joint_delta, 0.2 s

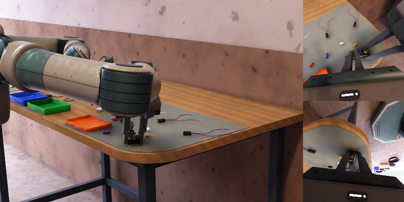R joints -25 89 16 140 90 -54 -14, 409 -316 861, 26 47 -85, -87 49 0, 35. L joints 83 -13 -91 114 -133 96 93, 437 -262 886, 52 -31 -80, -51 -86 0, 9. Torso joints 614. Camera -520 -1438 1333, 65 72 -24, 74 -67 -3

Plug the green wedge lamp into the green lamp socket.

R500498500499501499497466 L493501491498493495501491
